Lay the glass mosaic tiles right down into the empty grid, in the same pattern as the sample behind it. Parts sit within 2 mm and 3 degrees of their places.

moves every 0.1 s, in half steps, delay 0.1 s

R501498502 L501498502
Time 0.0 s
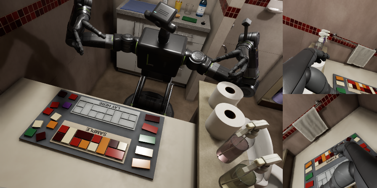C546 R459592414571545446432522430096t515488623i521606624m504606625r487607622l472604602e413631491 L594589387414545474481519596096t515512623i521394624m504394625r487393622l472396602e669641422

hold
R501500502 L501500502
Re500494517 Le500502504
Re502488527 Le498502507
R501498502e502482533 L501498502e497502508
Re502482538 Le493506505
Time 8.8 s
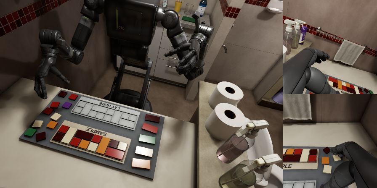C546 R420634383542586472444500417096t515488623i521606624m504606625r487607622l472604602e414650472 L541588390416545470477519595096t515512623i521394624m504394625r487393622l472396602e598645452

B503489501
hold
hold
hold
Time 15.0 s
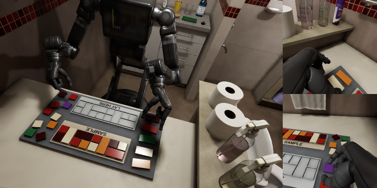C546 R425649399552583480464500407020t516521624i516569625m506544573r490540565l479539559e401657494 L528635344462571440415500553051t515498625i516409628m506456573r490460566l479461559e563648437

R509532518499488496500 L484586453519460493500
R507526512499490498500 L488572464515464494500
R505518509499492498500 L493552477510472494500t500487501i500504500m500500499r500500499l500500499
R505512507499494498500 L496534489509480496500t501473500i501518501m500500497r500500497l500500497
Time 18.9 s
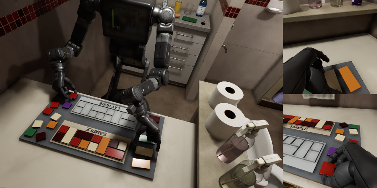C546 R429664403556582485474500403020t515522624i515570625m506544569r490540561l479540555e404660502 L525658332489582444402500519056t515502625i515405626m506456574r490460566l479461559e543643429

R569488446500496500500e539502434
R551502459
R525504482
hold
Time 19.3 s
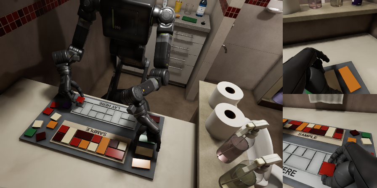C546 R441662393556582487476500403020t515522624i515569625m506544568r490541560l479540554e410660492 L525658332489582444402500519056t515502625i515405626m506456574r490460566l479461559e543643429

R501498502
R501498502
L500502500
L498526501
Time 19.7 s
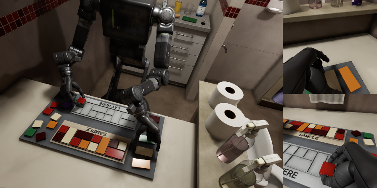C546 R441662393556582486476500403020t515522624i515569625m506544568r490541560l479540554e410661492 L525658332489582444402500519056t515502625i515405626m506456574r490460566l479461559e543643429

L494548502500502500500
R498508501 L495552504
R497518499500502500500 L497534503
R500520500 L501520502
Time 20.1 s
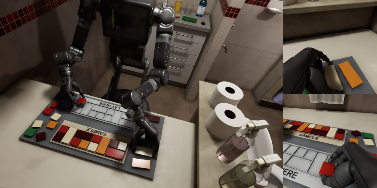C546 R441663393556582486476500403020t515522624i515569625m506544568r490541560l479540554e410661492 L524666332489582444402500520056t515502625i515405626m506456574r490460566l479461559e542645431

R501512502 L501512502
R501504502
R501500502 L501500502
hold
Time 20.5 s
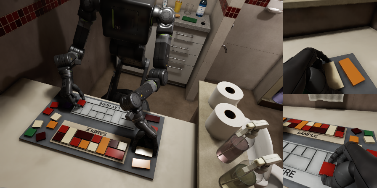C546 R441666393556582486475500403020t515522624i515569625m506544568r490541560l479540554e410661494 L524669332489582444402500520056t515502625i515405626m506456574r490460566l479461559e542646432

hold
Rt500502500i500498500 Lt499496500i500504500
Rt501500500i500499500
Rt500499500i500501500 Li500504500
Rt500498500i500502500 Lt500495500i500504500
Rt500498500i500503500 Li500504500
Rt500498500i500504500m500500501r500500501l500500501 Lt499495500i500504500
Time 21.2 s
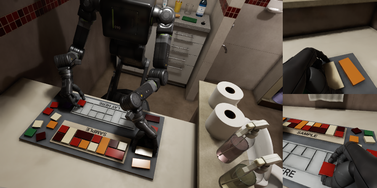C546 R441666392556582486475500403022t515520624i515571625m506544568r490541560l479540554e410661494 L524669332489582444402500520052t516500624i515409626m506456574r490460566l479461559e542646432

Rm500500503r500500502l500500502 Lt499498500i500502500
Rm500500505r500500503l500500503 Lt499494501i500506501m500500498r500500498l500500498
R501492502m500500505r500500503l500500502 L501494502m500500497r500500497
R501482502l500500502 L501482502t499492500i500506500m500500497l501500497
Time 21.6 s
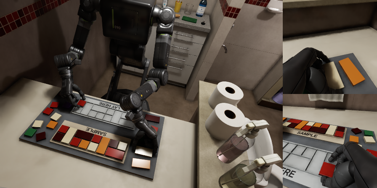C546 R441666392556582486475500403026t515519624i515575625m506544571r490541563l478540557e410661493 L524669332489582444402500520050t516498625i515410626m506456573r490460565l479461558e542646432

R499474503m500500502r500500502 L492472507500508500500t499493500m500500497r500500497e513498499
R493474505r500500502 L477466519498524501500t500494500i500506500m500500497r500500497l501499498e532504505
R485474510l500499501 L457468538500540500500e541516517
R476476516 L436472552500550500500t501494500m500500497r500499498l500499498e537522524
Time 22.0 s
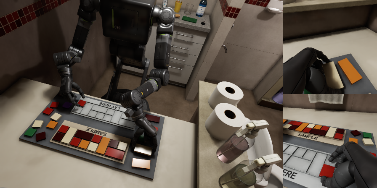C546 R440662393556582486475500403026t515519624i515575625m506543574r490541565l478540558e409660492 L522665334485582445404500526049t515497624i515410625m506456570r490460562l479461556e545646432

R467478519500502500500e485498510 L419476563500556500500
R461482521l501500501e482496515 L411480568500558500500
R457488523e478496521 L403484571500560500500
R456494525e475494525 L402486574501558502500
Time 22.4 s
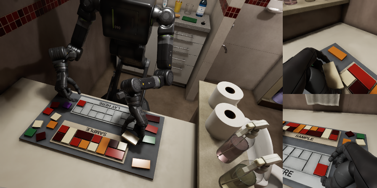C546 R433658396556582485474500403026t515519624i515575625m506543574r490541566l479539559e404659495 L503660347464582456423500564049t515497624i515410625m506456567r490459560l479460554e552651438

R456498525500500500500 L400490575501558502500
R458498525500502500500 L401494572500558500500
R458502525 L401498572500558500500
R458506525 L403500571501558502500e499500498
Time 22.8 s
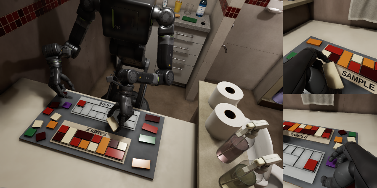C546 R425658401556582485473500404026t515519624i515575625m506543574r490541566l479539560e400658499 L485659361451582472450500587049t515497624i515410625m506456567r490459560l479460554e553653441

R457510523 L403502571501558502500e498496494
R461514521 L407504565501558502500e494494490
R467514519500502500500 L415506558501556502500e491492486
R474514516 L429510549500554500500e494488483
